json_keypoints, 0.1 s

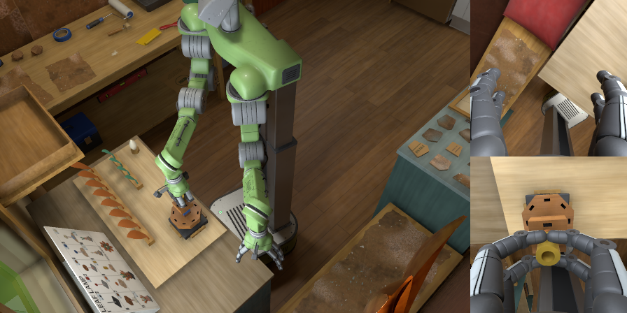R 384 184 199, 0 0 -100, 23 -97 0, 0, tips 19 -9 130, 18 6 130, -18 8 131, -18 -6 130. L 237 535 189, 8 19 -98, 77 -64 -5, 126, tips 18 74 147, 18 -74 147, -18 -74 147, -18 74 147. Base. Camera 502 1039 1540, -23 -56 -80, -88 46 -6
{"right": {"points": [383.4, 184.4, 318.6, 381.5, 193.7, 198.6, 386.0, 174.2, 198.6], "thumb": [18.8, -8.7, 129.9], "index": [18.4, 5.8, 129.8], "middle": [-18.4, 7.7, 130.9], "ring": [-18.4, -6.3, 129.8]}, "left": {"points": [226.5, 513.0, 306.4, 292.7, 488.5, 184.9, 180.6, 581.9, 192.9], "thumb": [18.4, 74.0, 146.6], "index": [18.4, -74.1, 146.5], "middle": [-18.4, -74.1, 146.5], "ring": [-18.4, 74.1, 146.5]}, "base": [0.0, 0.0, 0.000]}

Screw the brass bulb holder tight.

{"right": {"points": [382.8, 184.9, 318.8, 380.8, 195.0, 198.8, 385.8, 174.1, 198.9], "thumb": [18.8, -10.7, 129.9], "index": [18.4, 7.8, 129.8], "middle": [-18.4, 9.7, 130.9], "ring": [-18.4, -7.1, 129.6]}, "left": {"points": [226.2, 513.1, 306.4, 292.4, 488.4, 185.0, 180.4, 581.9, 192.8]}}
